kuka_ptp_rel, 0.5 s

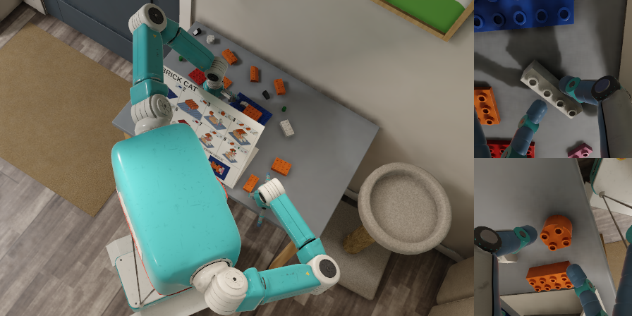R joints 67 26 -79 112 58 -79 -47, 343 -3 47, 12 18 -98, -84 55 0, 42, tips 0 -28 123, 92 0 112, 0 28 123, -90 0 114. L joints 50 90 -80 117 -102 55 -66, 331 441 24, 0 -1 -100, -32 -95 1, 20, tips 0 17 123, 96 0 108, 0 -17 123, -96 0 109. Torso joints 390. Base. Camera -139 -404 1732, 25 32 -92, 91 -40 11

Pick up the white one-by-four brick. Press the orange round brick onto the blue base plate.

R: PTP_REL {A1 -3.55, A2 -2.44, A3 -1.04, A4 -1.95, A5 -6.28, A6 -2.02, A7 13.03}
R: GRIP(15.1)
R: SET_thumb({thumb_x 0.0, thumb_y 14.4, thumb_z -5.0})
R: SET_index({index_x -0.9, index_y 0.0, index_z 1.9})
R: SET_middle({middle_x 0.0, middle_y -21.4, middle_z -8.9})
R: SET_ring({ring_x -0.1, ring_y 0.0, ring_z 0.1})
L: PTP_REL {A1 -0.40, A2 -0.59, A3 -0.19, A4 -0.46, A5 -0.56, A6 -0.38, A7 0.22}
L: GRIP(0.0)
L: SET_thumb({thumb_x 0.0, thumb_y -6.8, thumb_z -2.6})
L: SET_middle({middle_x 0.0, middle_y 9.8, middle_z -4.3})
